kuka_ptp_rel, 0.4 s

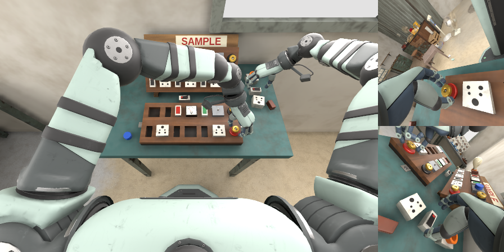R joints 114 29 5 61 -39 -60 -79, 561 -283 54, 0 1 -100, 4 100 1, 60, tips 12 3 105, 20 75 105, 5 75 105, -8 34 55. L joints 111 -12 57 78 16 -47 -108, 367 -170 55, 1 0 -100, 71 70 0, 34, tips 13 -16 104, 20 -62 105, 6 -63 105, -8 -34 55. Torso joints 657. Base. Head 0 63. Camera 118 -4 570, 45 0 -89, 0 -100 0

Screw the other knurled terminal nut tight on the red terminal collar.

R: PTP_REL {A1 -0.09, A2 0.25, A3 0.11, A4 -0.19, A5 -0.08, A6 -0.24, A7 -0.05}
R: GRIP(60.0)
L: PTP_REL {A1 -1.40, A2 8.83, A3 9.22, A4 20.40, A5 11.01, A6 39.94, A7 35.66}
L: GRIP(34.4)
